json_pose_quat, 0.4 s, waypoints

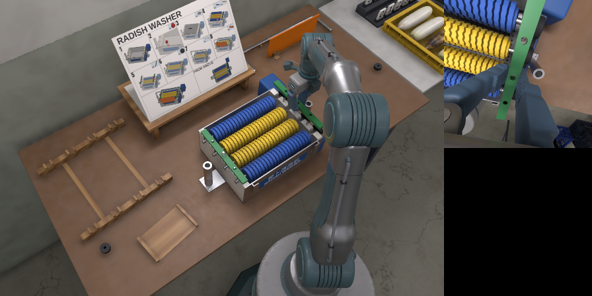R 505 -234 173, 0 1 -100, 16 -99 -1, 19. Base. Camera -78 342 1172, 46 -23 -86, -44 -90 0
{"arm": {"position": [0.505, -0.234, 0.173], "rotation": [0.005, -0.997, -0.079, 0.002], "gripper": 0.019}, "base": [0.000, 0.000, 0.000]}

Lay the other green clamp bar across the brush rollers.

{"arm": {"position": [0.505, -0.235, 0.170], "rotation": [0.002, -0.997, -0.077, 0.002], "gripper": 0.000}}
